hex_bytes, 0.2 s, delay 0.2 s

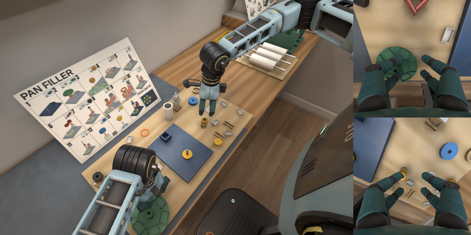R 98 513 438, 0 100 -1, 15 1 99, 37, tips 19 -26 131, 19 27 131, -19 27 131, -19 -26 131. L -93 548 139, 0 100 0, 67 0 74, 36, tips 19 26 131, 19 -26 131, -19 -26 131, -19 26 131. Base. Camera 608, -3 79 61, 100 3 0

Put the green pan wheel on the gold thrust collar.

69798A7FA7FA802400AB3800800800800800800800800800800800800800800800800800800AEF800800800800800800800800800800800800800800800
